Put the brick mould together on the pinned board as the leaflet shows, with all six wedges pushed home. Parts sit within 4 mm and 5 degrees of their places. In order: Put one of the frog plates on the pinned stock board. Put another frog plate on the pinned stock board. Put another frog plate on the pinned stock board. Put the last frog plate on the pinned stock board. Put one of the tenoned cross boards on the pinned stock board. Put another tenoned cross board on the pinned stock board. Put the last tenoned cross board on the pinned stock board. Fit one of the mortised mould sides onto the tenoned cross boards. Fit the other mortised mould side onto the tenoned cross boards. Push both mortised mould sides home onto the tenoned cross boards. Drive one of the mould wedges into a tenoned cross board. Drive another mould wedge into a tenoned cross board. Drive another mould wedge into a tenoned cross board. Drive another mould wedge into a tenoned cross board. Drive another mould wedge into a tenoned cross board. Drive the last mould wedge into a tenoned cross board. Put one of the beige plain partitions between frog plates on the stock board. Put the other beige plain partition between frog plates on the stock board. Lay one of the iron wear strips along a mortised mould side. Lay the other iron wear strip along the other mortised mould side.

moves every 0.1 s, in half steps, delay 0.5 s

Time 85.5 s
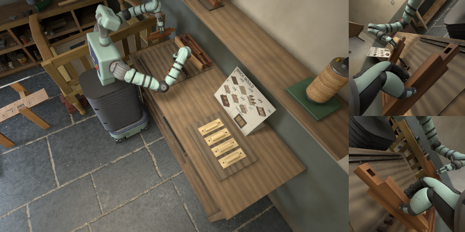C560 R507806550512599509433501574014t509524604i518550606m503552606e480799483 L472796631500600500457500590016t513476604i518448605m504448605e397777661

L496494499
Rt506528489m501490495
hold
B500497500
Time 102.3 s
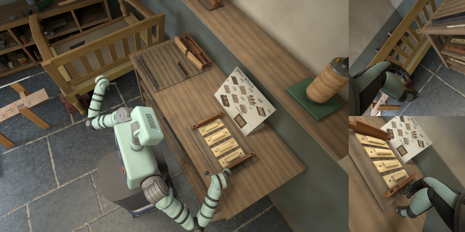C560 R569812324500600500576500565032t513517604i518562605m503562605e520813258 L374817500500600500534500406036t512485605i518437605m503436605e360809419

B461547447
B460548445
B458550443
B457553441
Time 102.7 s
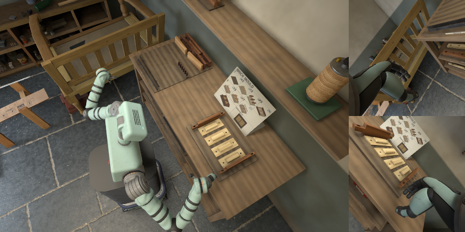C560 R546812318500600500584500554032t513517604i518562605m503562605e488813259 L376817518500600500522500402036t512485605i518437605m503436605e352809440

B456554439
B455555438
B454556437
B454557436
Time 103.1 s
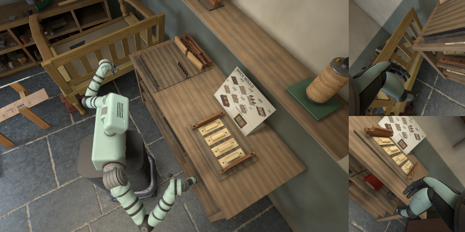C560 R516812314501600500592500539032t513517604i518562605m503562605e449813266 L382817540500600500505500400036t512485605i518437605m503436605e345809468

B454557435
B454557435
B453557436
B453557436
